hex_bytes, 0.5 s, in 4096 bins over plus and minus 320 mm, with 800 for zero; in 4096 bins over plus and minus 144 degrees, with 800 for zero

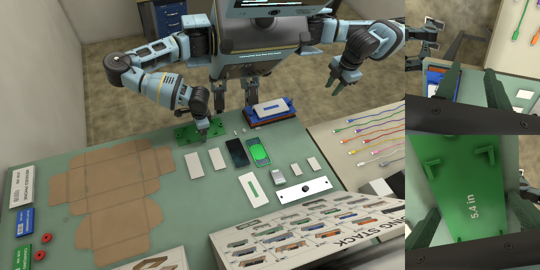R -13 855 552, 0 100 0, -30 0 95, 100. L 516 695 644, 0 100 0, 28 0 -96, 36. Base. Camera 867, 0 85 52, 100 0 0

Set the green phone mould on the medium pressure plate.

7FD7FE7FF8008008003B7800800800800800800ABA800800800
